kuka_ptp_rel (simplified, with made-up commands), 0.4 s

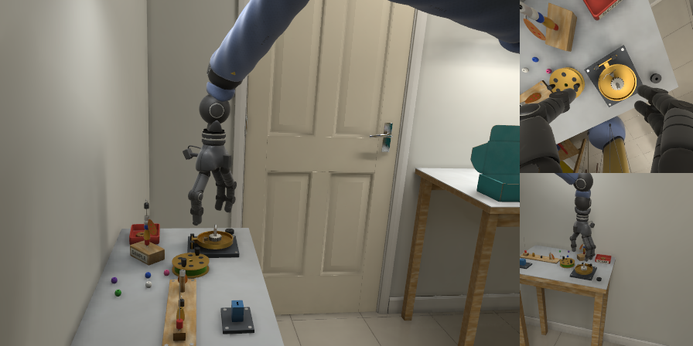R joints 106 9 123 91 55 15 -50, 684 -713 119, 2 1 -100, -75 -66 -2, 104, tips 0 -64 176, 15 62 178, -15 62 178. Torso joints 814. Base. Camera 1007 336 505, -39 -89 -25, -92 39 5

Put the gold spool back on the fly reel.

PTP_REL {A1 1.50, A2 -0.52, A3 3.88, A4 -0.30, A5 -4.35, A6 2.23, A7 16.30}
GRIP(104.2)
